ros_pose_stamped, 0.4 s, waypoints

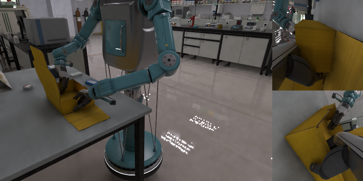R 429 -136 834, 41 0 -91, 1 100 0, 5, tips 15 38 122, 22 58 124, 5 58 123. L 447 108 818, 61 -27 -74, 16 96 -22, 0, tips 11 -42 123, 20 -54 126, 4 -54 125. Base. Camera 720 873 1247, -60 -69 -41, -75 66 -1
right_pose: {position: {x: 0.4290, y: -0.1355, z: 0.8340}, orientation: {x: 0.007, y: 0.978, z: 0.000, w: 0.208}}
right_gripper: {position: 0.0050}
right_thumb: {thumb_x: 0.0152, thumb_y: 0.0380, thumb_z: 0.1224}
right_index: {index_x: 0.0221, index_y: 0.0577, index_z: 0.1244}
right_middle: {middle_x: 0.0047, middle_y: 0.0585, middle_z: 0.1232}
left_pose: {position: {x: 0.4468, y: 0.1079, z: 0.8182}, orientation: {x: 0.038, y: 0.933, z: -0.131, w: 0.333}}
left_gripper: {position: 0.0000}
left_thumb: {thumb_x: 0.0108, thumb_y: -0.0422, thumb_z: 0.1226}
left_index: {index_x: 0.0204, index_y: -0.0535, index_z: 0.1262}
left_middle: {middle_x: 0.0036, middle_y: -0.0539, middle_z: 0.1249}
base: {forward: 0.0000, left: 0.0000, turn_left: 0.000}

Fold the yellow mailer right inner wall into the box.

right_pose: {position: {x: 0.4303, y: -0.1340, z: 0.8280}, orientation: {x: 0.007, y: 0.963, z: -0.004, w: 0.271}}
right_gripper: {position: 0.0000}
right_thumb: {thumb_x: 0.0173, thumb_y: 0.0510, thumb_z: 0.1185}
right_index: {index_x: 0.0199, index_y: 0.0486, index_z: 0.1205}
right_middle: {middle_x: 0.0048, middle_y: 0.0544, middle_z: 0.1222}
left_pose: {position: {x: 0.4441, y: 0.1075, z: 0.8083}, orientation: {x: 0.045, y: 0.931, z: -0.128, w: 0.340}}
left_gripper: {position: 0.0003}
left_thumb: {thumb_x: 0.0179, thumb_y: -0.0694, thumb_z: 0.1090}
left_index: {index_x: 0.0191, index_y: -0.0291, index_z: 0.1143}
left_middle: {middle_x: 0.0046, middle_y: -0.0439, middle_z: 0.1198}
base: {forward: -0.0001, left: 0.0001, turn_left: -0.001}
